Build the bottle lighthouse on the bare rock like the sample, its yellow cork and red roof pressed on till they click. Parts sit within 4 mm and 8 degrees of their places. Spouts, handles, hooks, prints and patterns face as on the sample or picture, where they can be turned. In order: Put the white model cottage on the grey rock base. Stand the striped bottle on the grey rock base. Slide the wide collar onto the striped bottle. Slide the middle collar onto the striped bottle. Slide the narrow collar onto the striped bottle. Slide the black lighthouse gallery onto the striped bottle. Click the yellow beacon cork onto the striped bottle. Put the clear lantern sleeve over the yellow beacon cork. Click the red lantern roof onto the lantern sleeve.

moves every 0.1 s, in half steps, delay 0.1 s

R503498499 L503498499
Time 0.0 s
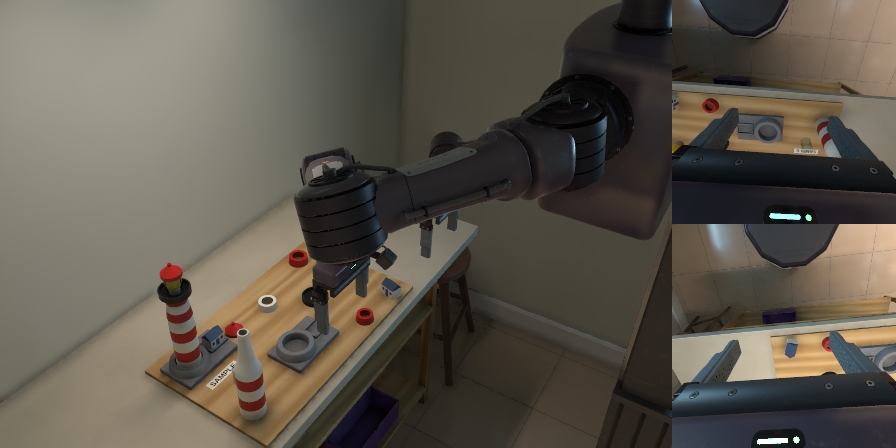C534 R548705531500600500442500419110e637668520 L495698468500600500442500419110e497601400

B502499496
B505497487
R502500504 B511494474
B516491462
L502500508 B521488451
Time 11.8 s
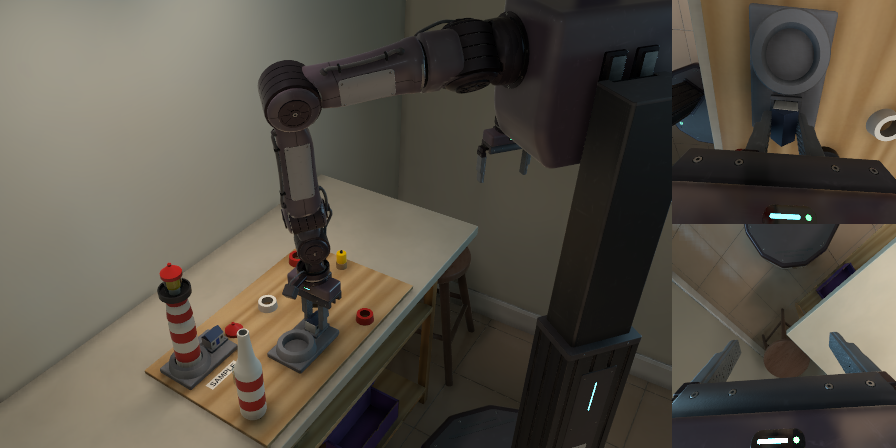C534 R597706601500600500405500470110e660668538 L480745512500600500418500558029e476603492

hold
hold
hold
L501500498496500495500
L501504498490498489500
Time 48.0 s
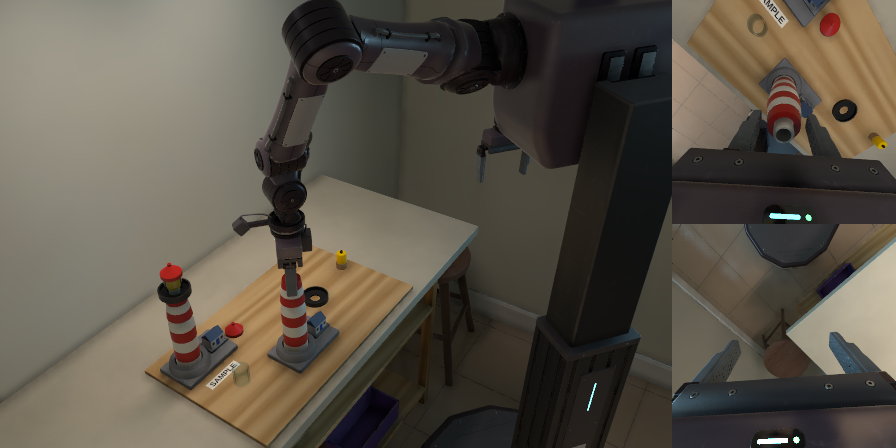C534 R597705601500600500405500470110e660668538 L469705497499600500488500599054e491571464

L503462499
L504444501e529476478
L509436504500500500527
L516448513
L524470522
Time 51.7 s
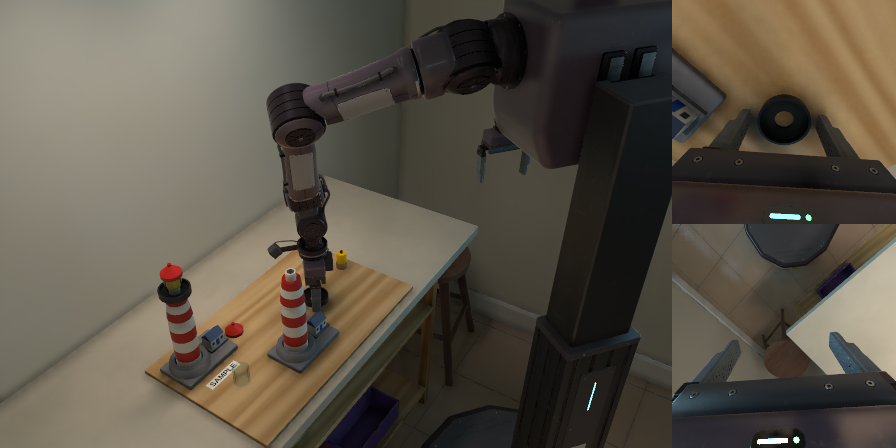C534 R597705600500600500405500470110e660669538 L478753542500600500488500599081e477617505

hold
hold
hold
hold
L501480498
L501458498
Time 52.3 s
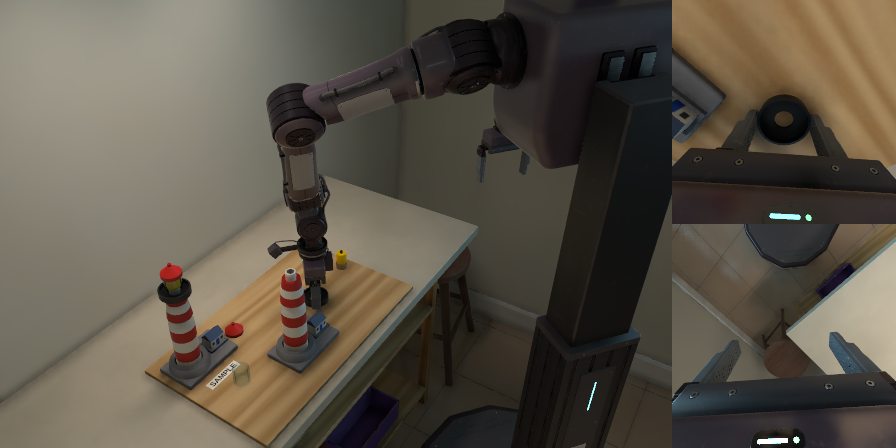C534 R597705601500600500405500470110e660669538 L478752542500600500488500599064e477617505

L502430497
L503408495
L502398489
L500394486
L499394480
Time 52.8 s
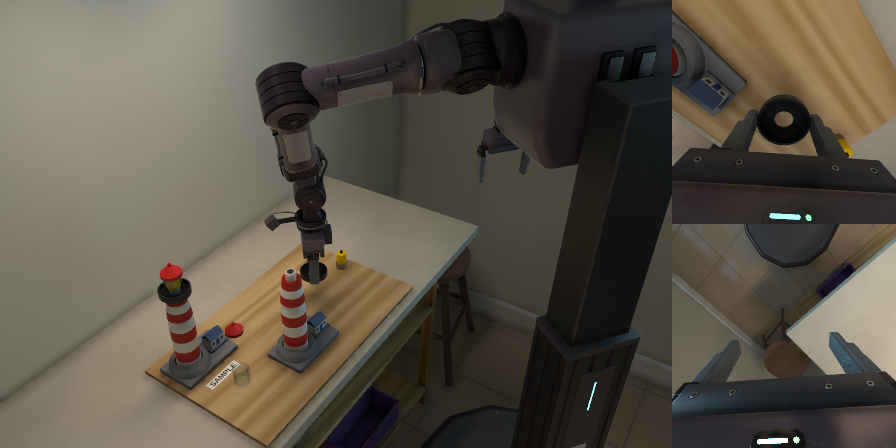C534 R597705600500600500405500470110e660669538 L478730540500600500488500599064e475604495

L497398475
L496404466
L495412461
L492422450
L490430439e540450435
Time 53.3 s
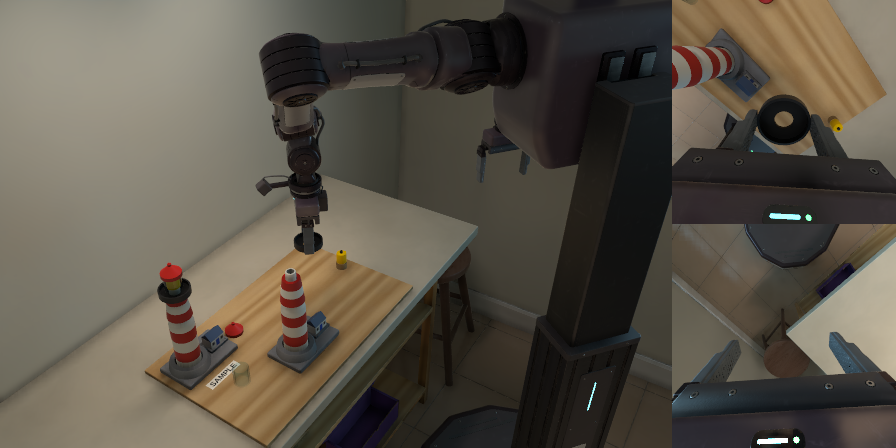C534 R597705600500600500405500470110e660669538 L476704532500600500488500599064e480587478

L487442427
L486454419
L483462408
L484470406
L487484418
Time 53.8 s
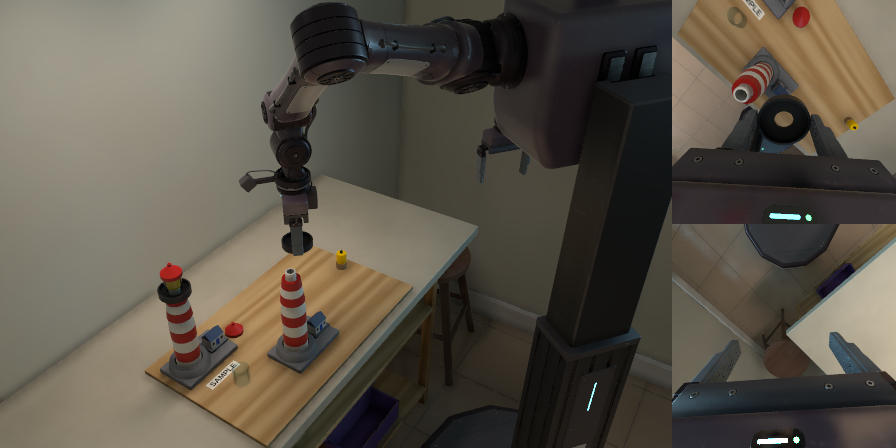C534 R597705600500600500405500470110e660668538 L472690510500600500488500599064e493571461

L489500436e526484481
L493514460
L497522479
L499514490
hold
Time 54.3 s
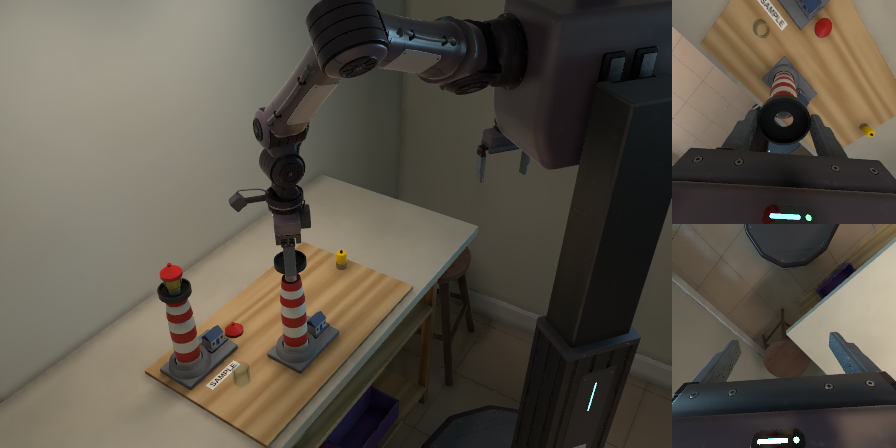C534 R597705601500600500405500470110e660669538 L469693497500600500488500599064e499567457

hold
L506498499
hold
hold
L501506498
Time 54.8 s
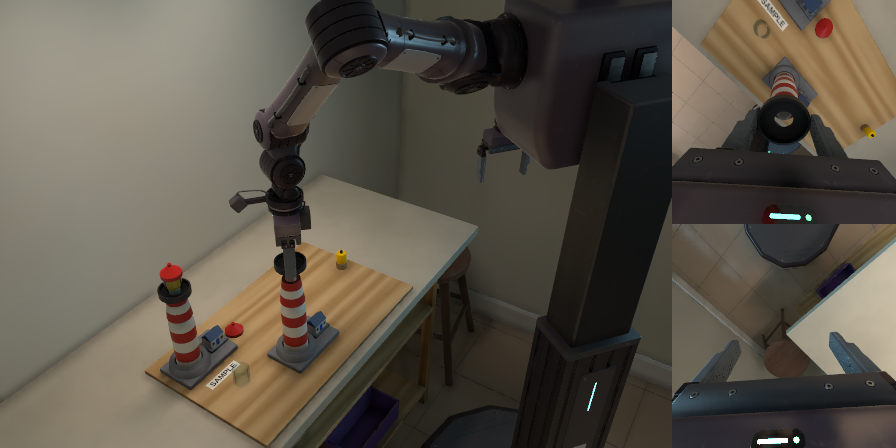C534 R597705600500600500405500470110e660669538 L469693497500600500488500599064e499567457

L501512498
L503514499
L503512499
L501510498
L501510498
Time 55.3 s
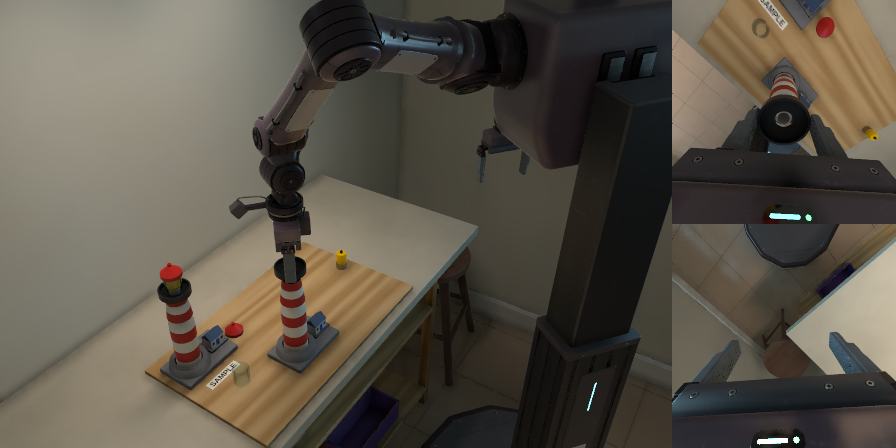C534 R597705601500600500405500470110e660669538 L469696497500600500488500599064e497569458

L503506499
hold
hold
L504510498
L504522498500500500513
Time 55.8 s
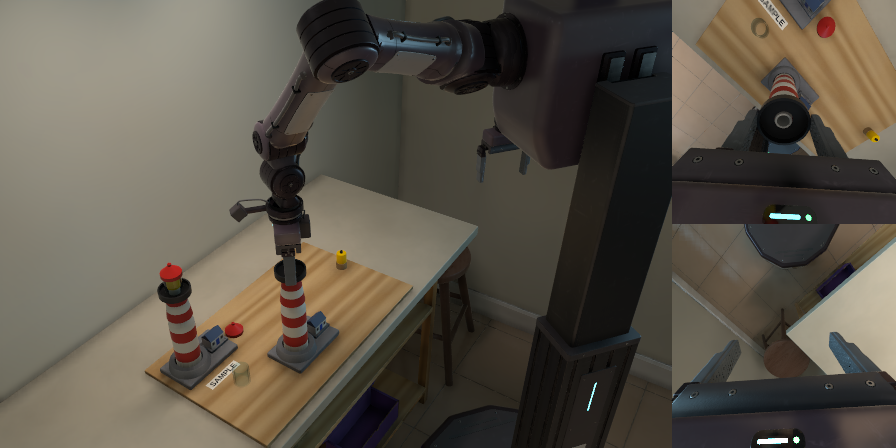C534 R597705601500600500405500470110e660669538 L469698498500600500488500599064e496569459

L501516498
L501504498
hold
hold
hold
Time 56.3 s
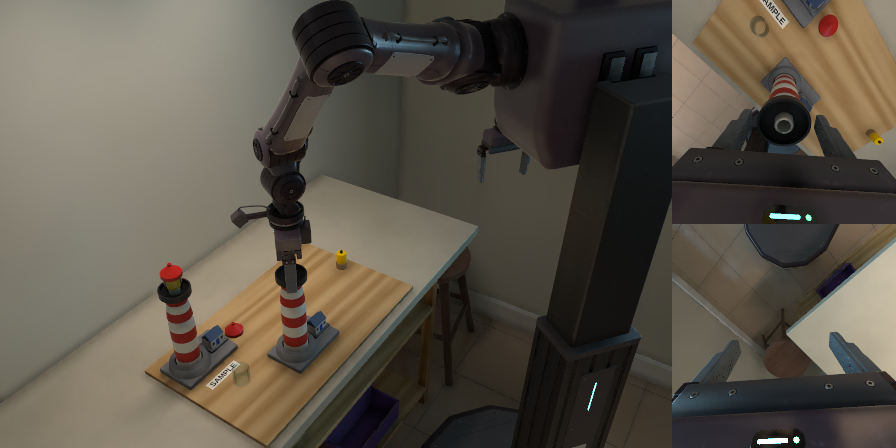C534 R597705601500600500405500470110e660669538 L469701497500600500488500599077e495571460

hold
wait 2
L503478499
L503460502500500500466
L506452509e521486483
L510452521500502500500e517490485
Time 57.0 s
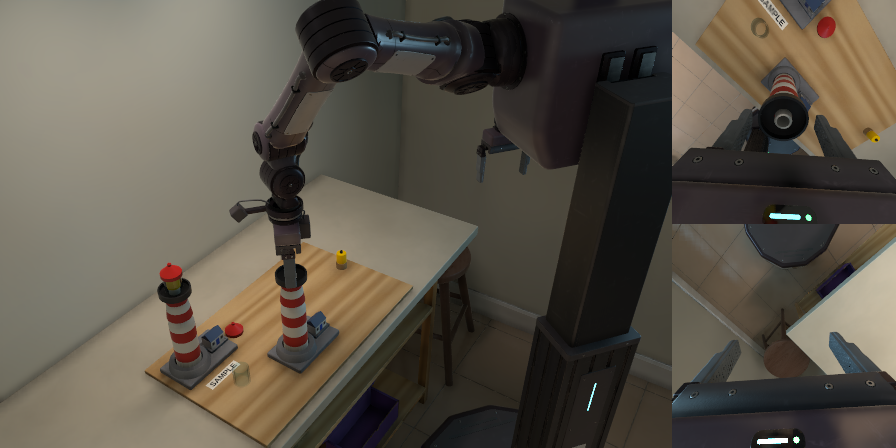C534 R596705601500600500405500470110e660669538 L469697498500600500488500599077e497569459

L514464538e502494501
L519484551500504500500e485508512
L526506567
L528522578500504500500
L530538586500506500500
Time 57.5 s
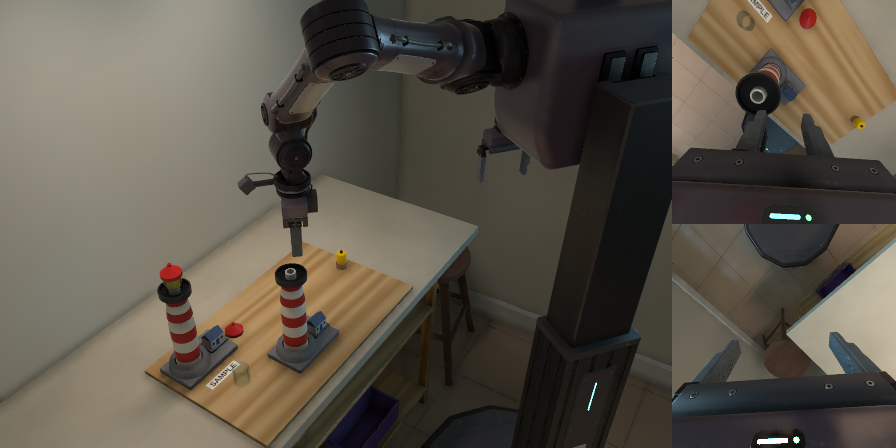C534 R597705601500600500405500470110e660669538 L473690510500600500490500599043e495570460

L533548588500508500500
L534552587502508501500
L533554586502508501500
L532554587500508500500
L532556587500508500500
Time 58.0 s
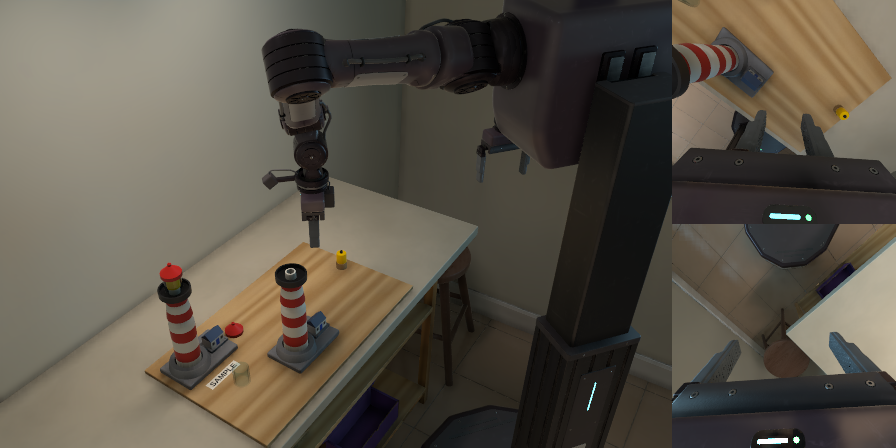C534 R597705601500600500405500470110e660668538 L481704534500600500497500600043e480586477

L533556586502508501500
L533556586502508501500
L533556586500508500500
L532558583500506500500e505564591
L528564575502506501500e513558587
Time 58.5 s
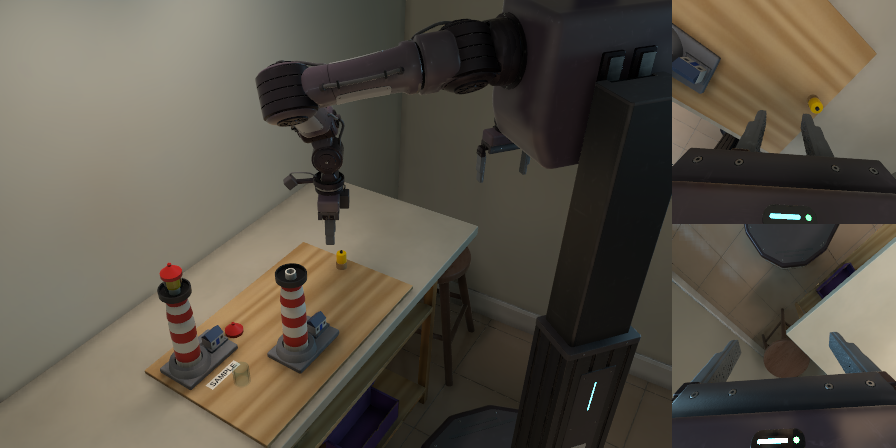C534 R597705601500600500405500470110e660668538 L489720559500600500505500600043e475606501

L524566563
L517556537501502503500
L508540517502502501500
L502520504
hold
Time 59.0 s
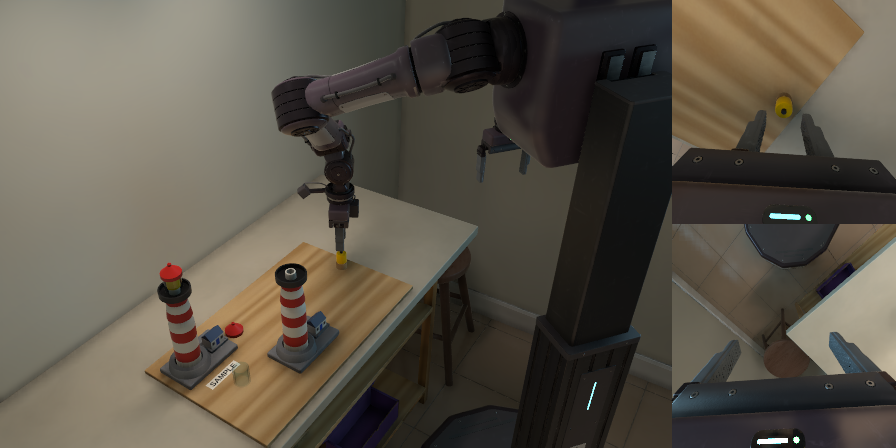C534 R597705601500600500405500470110e660668538 L494736573500600500508500600043e479619517

hold
hold
L504522498
L504546498
L505550496
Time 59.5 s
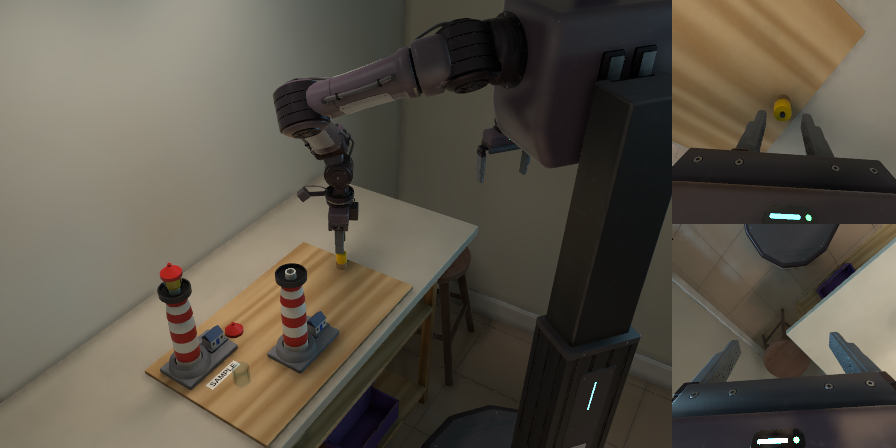C534 R597705600500600500405500470110e660668538 L494739573500600500508500600043e479620518

L504538498
L502520497
hold
hold
L501498498499500502471
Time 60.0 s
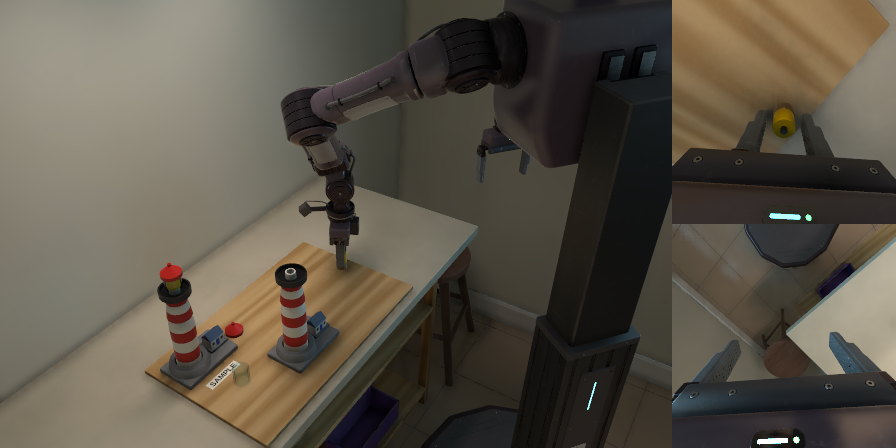C534 R597705601500600500405500470110e660668538 L494748573500600500508500600043e482625521

hold
hold
hold
hold
hold
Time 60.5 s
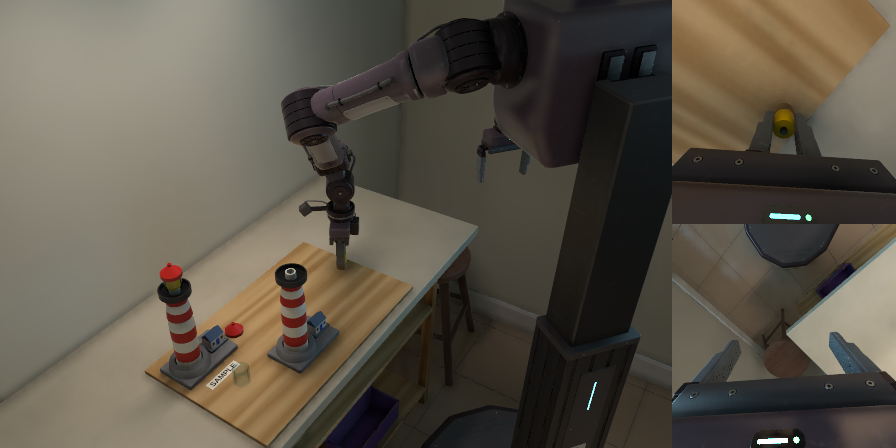C534 R597705601500600500405500470110e660668538 L494748573499600500508500600024e482625521

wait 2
L503480499
L502462497
L498444492
L498432482
L492428471
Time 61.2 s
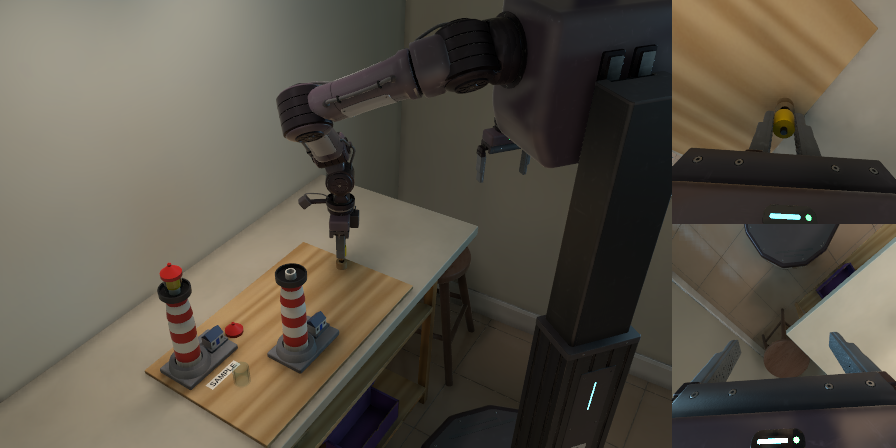C534 R597705601500600500405500470110e660668538 L494741572499600500508500600024e480621518

L490428460
L486430448
L481432438
L479434429
L478436424
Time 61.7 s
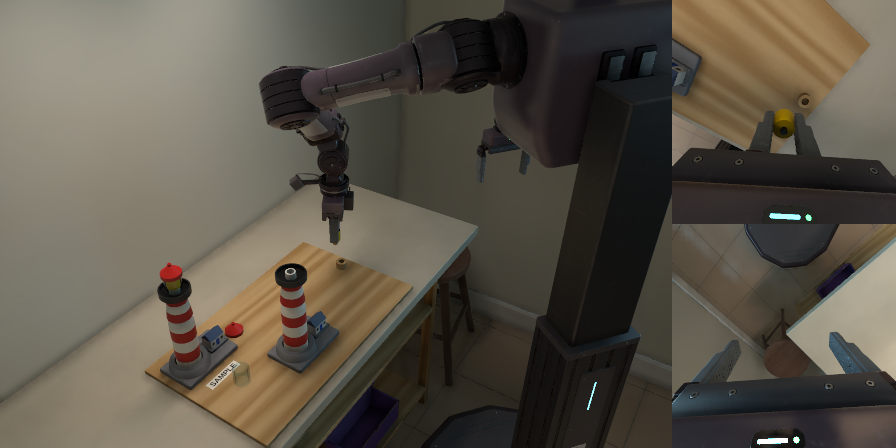C534 R597705600500600500405500470110e660668538 L490721560499600500508500600024e475607502

L476442420
L474446419
L475448417
L475448417e533440424
L475450414
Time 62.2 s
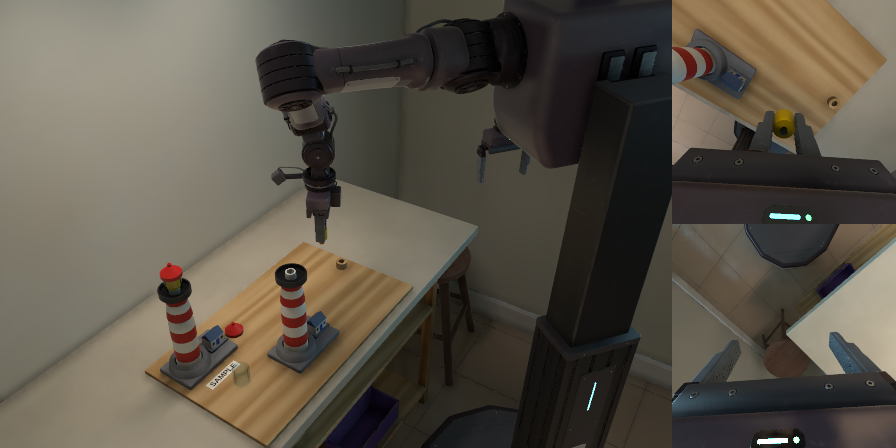C534 R597705600500600500405500470110e660668538 L483705538499600500508500600024e478589481

L475450414
L475450414
L473450416
L473452416e559452450
L476458420e556462458
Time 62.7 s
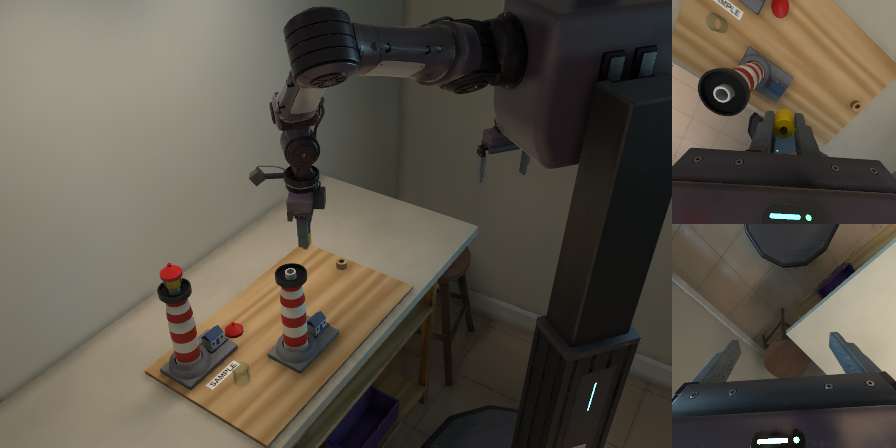C534 R597705600500600500405500470110e660668538 L475692515499600500508500600024e492572462

L480474432
L483492446
L490510465
L498520482
L500514493
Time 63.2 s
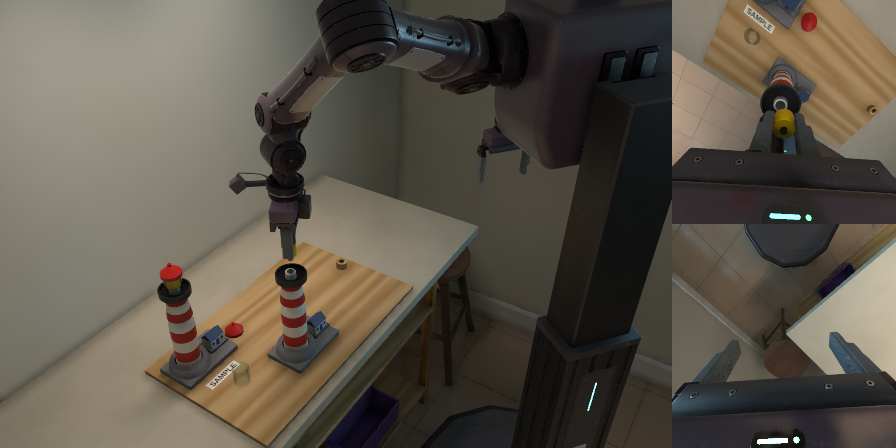C534 R597705600500600500405500470110e660668538 L470687498499600500508500600024e502565456

L502502497500500500500
L504498498
hold
hold
hold
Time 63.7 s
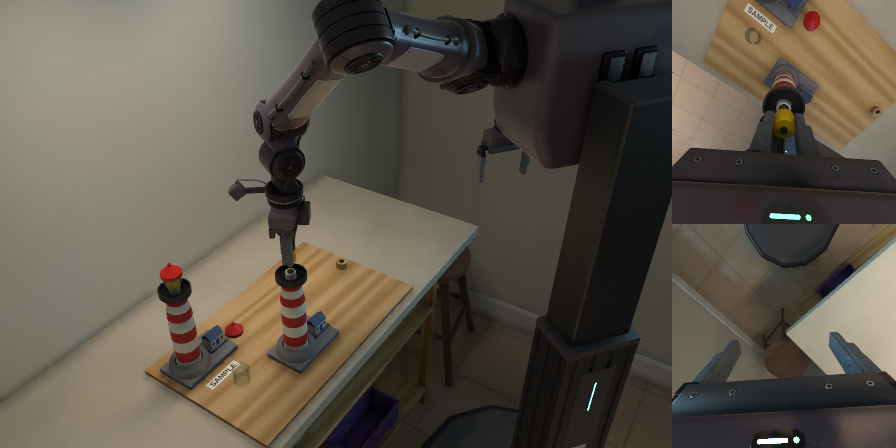C534 R597705601500600500405500470110e660668538 L469689497500600500508500600024e501565456

L503506499
L503512499
L501514498
L501514498
L503512499
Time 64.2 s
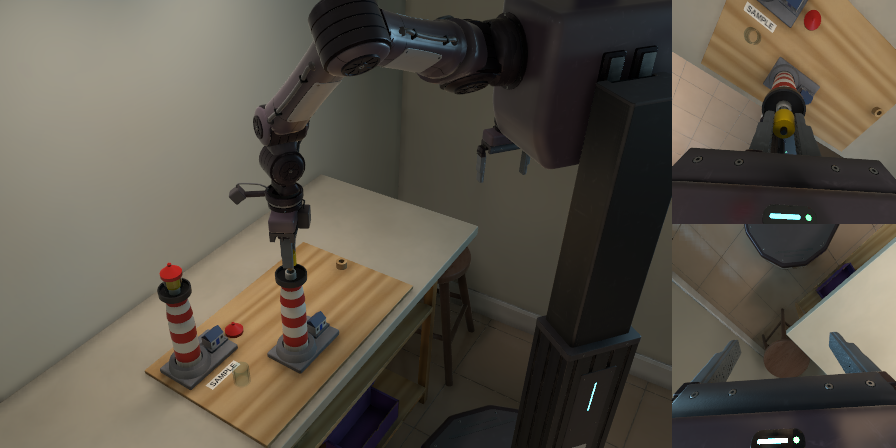C534 R597705601500600500405500470110e660668538 L469691498500600500508500600024e500567457

L504510498
L504506498
hold
hold
L503508499
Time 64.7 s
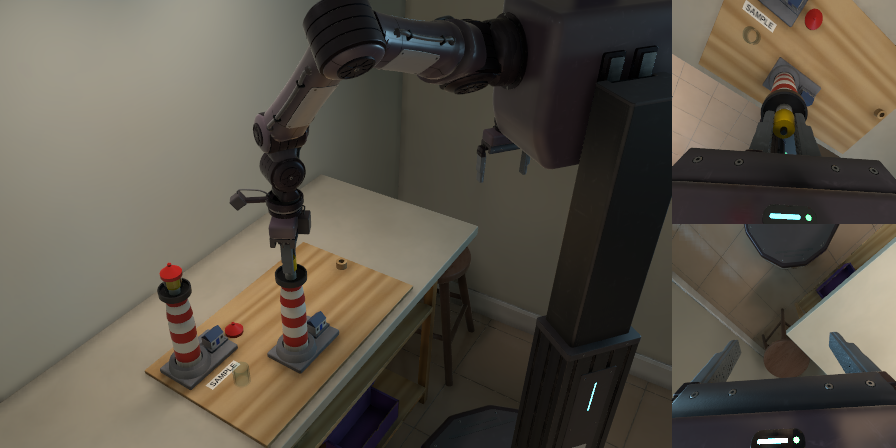C534 R597705601500600500405500470110e660668538 L469694497500600500508500600024e499568457

L503516499
L501518498
L504522498
L504528498
L501532498
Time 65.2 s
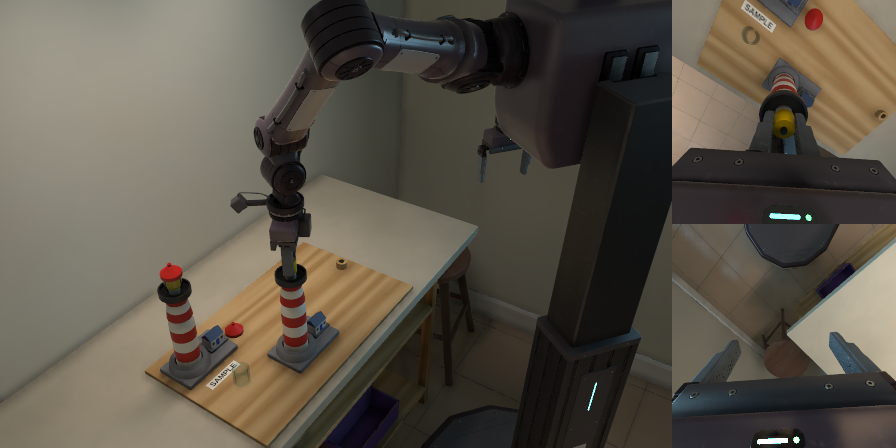C534 R597705600500600500405500470110e660668538 L469696497499600500508500600024e497569458

L501534498
L502532497
L502522497
L501510498e499508497
L503500499
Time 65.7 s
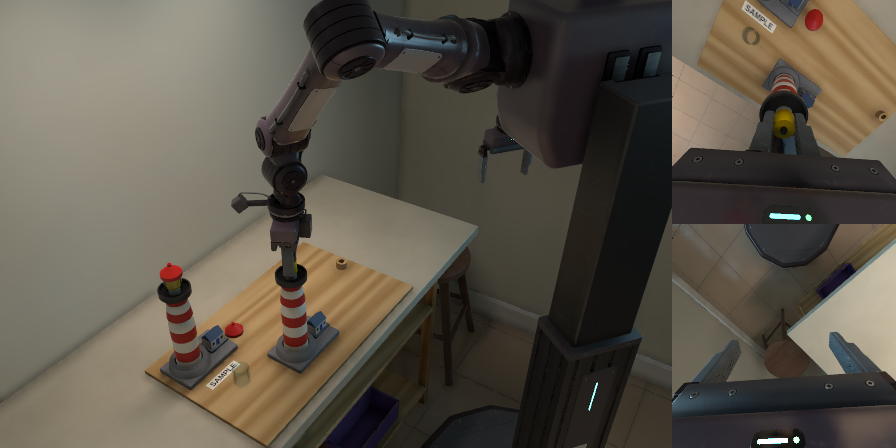C534 R597706601500600500405500470110e660668538 L469696497498600500508500600024e497569459

L504492498
L506490499
hold
hold
hold
